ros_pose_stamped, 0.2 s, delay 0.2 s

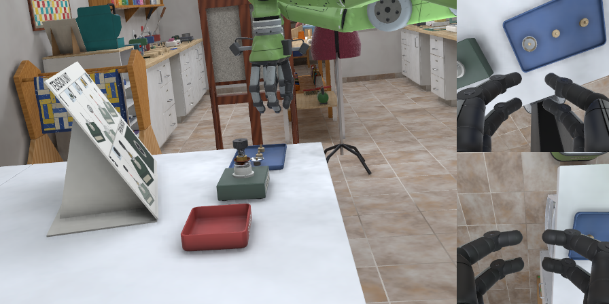R 499 -375 1020, 0 0 -100, 0 100 0, 20, tips 18 -18 130, 18 18 130, -18 18 130, -18 -19 131. L 498 -114 1050, 0 0 -100, -41 -91 0, 27, tips 18 22 147, 18 -22 147, -18 -22 147, -18 22 147. Base. Camera 452 1152 1262, 12 -96 -24, -99 -10 -10
right_pose: {position: {x: 0.4986, y: -0.3749, z: 1.0200}, orientation: {x: 0.000, y: -1.000, z: 0.000, w: 0.001}}
right_gripper: {position: 0.0204}
right_thumb: {thumb_x: 0.0184, thumb_y: -0.0184, thumb_z: 0.1305}
right_index: {index_x: 0.0184, index_y: 0.0180, index_z: 0.1303}
right_middle: {middle_x: -0.0184, middle_y: 0.0180, middle_z: 0.1303}
right_ring: {ring_x: -0.0184, ring_y: -0.0188, ring_z: 0.1308}
left_pose: {position: {x: 0.4984, y: -0.1144, z: 1.0497}, orientation: {x: 0.978, y: -0.208, z: 0.000, w: 0.001}}
left_gripper: {position: 0.0273}
left_thumb: {thumb_x: 0.0184, thumb_y: 0.0216, thumb_z: 0.1467}
left_index: {index_x: 0.0184, index_y: -0.0217, index_z: 0.1467}
left_middle: {middle_x: -0.0184, middle_y: -0.0217, middle_z: 0.1467}
left_ring: {ring_x: -0.0184, ring_y: 0.0217, ring_z: 0.1467}
base: {forward: 0.0000, left: 0.0000, turn_left: 0.000}

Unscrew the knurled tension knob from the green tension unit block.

right_pose: {position: {x: 0.4991, y: -0.3747, z: 1.0199}, orientation: {x: 0.000, y: -1.000, z: -0.001, w: 0.001}}
right_gripper: {position: 0.0205}
right_thumb: {thumb_x: 0.0184, thumb_y: -0.0183, thumb_z: 0.1305}
right_index: {index_x: 0.0184, index_y: 0.0174, index_z: 0.1304}
right_middle: {middle_x: -0.0184, middle_y: 0.0174, middle_z: 0.1304}
right_ring: {ring_x: -0.0184, ring_y: -0.0189, ring_z: 0.1302}
left_pose: {position: {x: 0.4989, y: -0.1141, z: 1.0494}, orientation: {x: 0.978, y: -0.208, z: 0.000, w: 0.001}}
left_gripper: {position: 0.0278}
left_thumb: {thumb_x: 0.0184, thumb_y: 0.0220, thumb_z: 0.1471}
left_ring: {ring_x: -0.0184, ring_y: 0.0216, ring_z: 0.1467}
base: {forward: 0.0346, left: 0.0986, turn_left: -0.018}
